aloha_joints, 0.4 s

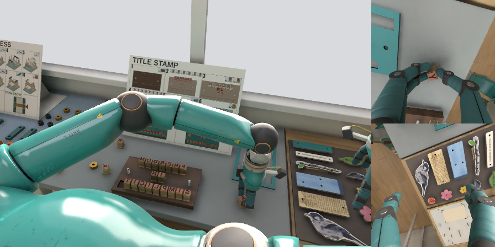R joints 105 118 -65 101 -70 98 -152, 400 -507 974, 0 1 -100, 96 -28 0, 126, tips 0 -74 146, 12 73 147, -12 73 147. L joints 139 -4 -91 57 -69 78 -84, 385 -263 831, 1 0 -100, -99 -15 -1, 11, tips 0 14 144, 12 -12 145, -12 -15 146. Torso joints 356. Base. Camera -77 -196 1451, 76 19 -63, 25 -97 1
[2.423, -0.074, -1.590, 0.989, -1.197, 1.363, -1.471, 0.09, 0.000, 0.014, 0.144, 0.012, -0.012, 0.145, -0.012, -0.015, 0.146, 1.827, 2.063, -1.141, 1.764, -1.217, 1.713, -2.646, 1.00, 0.000, -0.074, 0.146, 0.012, 0.073, 0.147, -0.012, 0.073, 0.147, 0.356, 0.000, 0.000, 0.000]

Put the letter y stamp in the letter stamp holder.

[2.423, -0.074, -1.590, 0.989, -1.197, 1.364, -1.471, 0.00, 0.000, 0.004, 0.140, 0.012, -0.004, 0.143, -0.012, -0.003, 0.142, 1.827, 2.063, -1.141, 1.764, -1.217, 1.713, -2.646, 1.00, 0.000, -0.074, 0.146, 0.012, 0.072, 0.147, -0.012, 0.073, 0.146, 0.356, 0.000, 0.000, 0.000]
